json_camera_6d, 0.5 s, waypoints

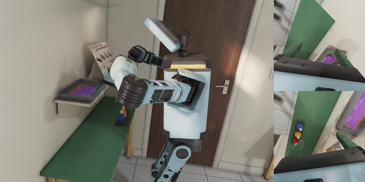R -112 -96 1423, -50 83 25, -74 -25 -62, 110. L -166 27 1057, -47 81 35, -86 -35 -36, 110. Base. Camera 804, 9 -94 -33
{"right": {"position": [-0.112, -0.096, 1.423], "rotation": [0.455, 0.497, -0.739, -0.738, -0.254, -0.625], "gripper": 0.110}, "left": {"position": [-0.166, 0.027, 1.057], "rotation": [0.173, 0.473, -0.864, -0.864, -0.349, -0.364], "gripper": 0.110}, "base": [0.000, 0.000, 0.000]}

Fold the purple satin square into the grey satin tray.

{"done": true}
